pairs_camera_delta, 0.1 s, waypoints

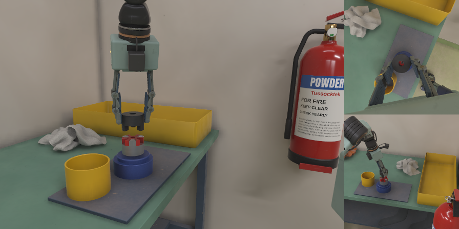R -95 -1 590, -10 86 51, 97 -4 26, 54. Camera 284, 2 -98 -21

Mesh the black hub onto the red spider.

position x=+0 y=+17 z=+1 rotation rx=+0.1 ry=-0.1 rz=+0.0 grip=-12
